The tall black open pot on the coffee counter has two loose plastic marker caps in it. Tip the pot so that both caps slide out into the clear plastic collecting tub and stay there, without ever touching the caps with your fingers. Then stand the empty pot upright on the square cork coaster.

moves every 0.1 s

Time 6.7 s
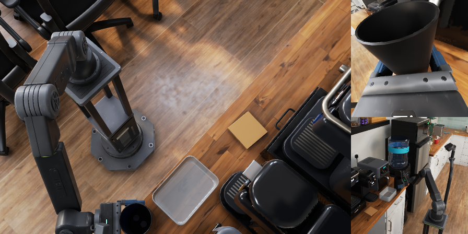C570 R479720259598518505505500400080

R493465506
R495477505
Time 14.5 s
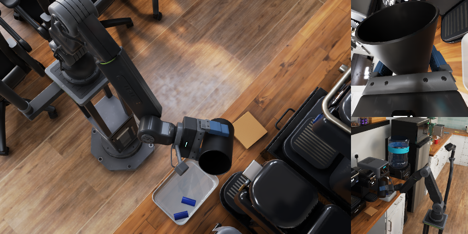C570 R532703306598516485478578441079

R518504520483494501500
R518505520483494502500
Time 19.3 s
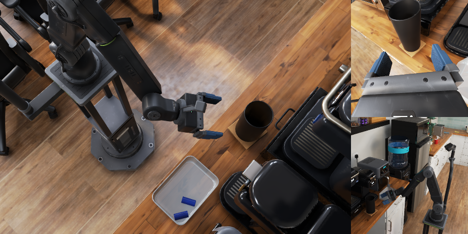C570 R531712327593537498498500400094

hold
hold
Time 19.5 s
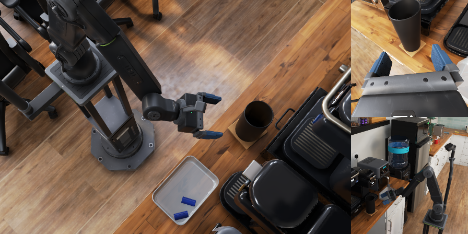C570 R531713327593537498498500400094

hold
hold
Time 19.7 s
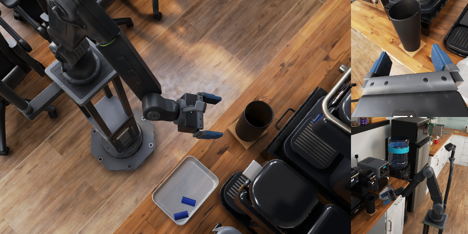C570 R531713327593537498498500400094

hold
hold
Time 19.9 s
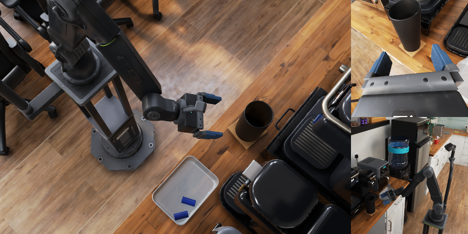C570 R531713327593537498498500400094

done
